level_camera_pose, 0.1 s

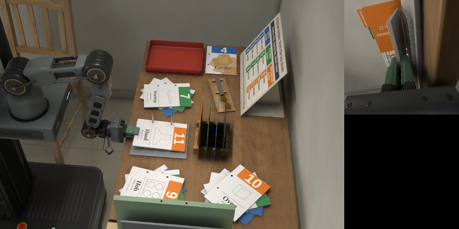R -146 1432 1257, 99 5 -10, -5 100 0, 5. Base. Camera 1464, 0 73 69, 100 0 0
R463858564599505490495600500005 B500500500

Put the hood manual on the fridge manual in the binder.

R463857564599505490495600500020
